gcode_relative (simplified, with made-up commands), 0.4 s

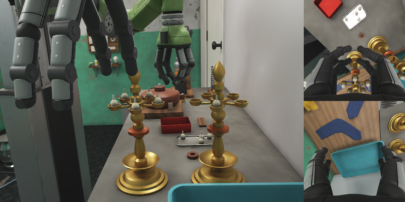R 386 -513 342, 0 0 -100, 0 100 0, 126, tips 18 -74 147, 18 74 147, -18 74 147, -18 -74 147. L 358 -14 239, 0 -1 -100, 92 -39 1, 13, tips 18 14 146, 18 -14 147, -18 -14 146, -18 14 147. Base. Camera 540 -766 391, -31 91 -27, 95 31 -6

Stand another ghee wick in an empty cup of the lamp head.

T2 G91 G1 X-7.5 Y52.7 Z-80.6 A0.2 B-0.2 C-2.7 S12.7
